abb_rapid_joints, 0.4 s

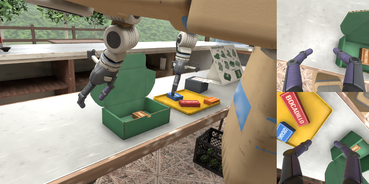R joints 109 49 -120 97 -66 6 28, 432 -369 902, 12 5 -99, -32 95 1, 62, tips 0 -40 146, 0 39 146. L joints 98 1 -97 84 -77 -23 -99, 511 51 955, 53 -3 -85, -1 -100 3, 58, tips 0 37 146, 0 -37 147. Torso joints 497. Base. Camera 62 430 1183, 55 -77 -32, -80 -60 4
T_ROB_R: MoveAbsJ [109.5,49.5,-120.4,97.0,-65.5,6.4,28.0], vmax, fine, tool0;
T_ROB_R: g_MoveTo 62.3;
T_ROB_R: Set_thumb [0.0,-39.9,146.0];
T_ROB_R: Set_index [0.0,39.0,146.5];
T_ROB_L: MoveAbsJ [98.4,1.3,-97.2,83.5,-77.2,-23.5,-98.7], vmax, fine, tool0;
T_ROB_L: g_MoveTo 57.6;
T_ROB_L: Set_thumb [0.0,37.4,145.9];
T_ROB_L: Set_index [0.0,-36.8,146.5];
Set_torso [496.5];
Set_base [0.0,0.0,0.0];

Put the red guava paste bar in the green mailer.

T_ROB_R: MoveAbsJ [112.9,68.0,-125.4,94.3,-63.4,9.0,-9.8], vmax, fine, tool0;
T_ROB_R: Set_thumb [0.0,-40.1,146.0];
T_ROB_R: Set_index [0.0,39.3,146.5];
T_ROB_L: MoveAbsJ [98.4,1.4,-97.2,83.6,-77.2,-23.5,-98.8], vmax, fine, tool0;
T_ROB_L: g_MoveTo 57.7;
T_ROB_L: Set_index [0.0,-37.4,146.1];
Set_base [0.1,-0.1,0.0];
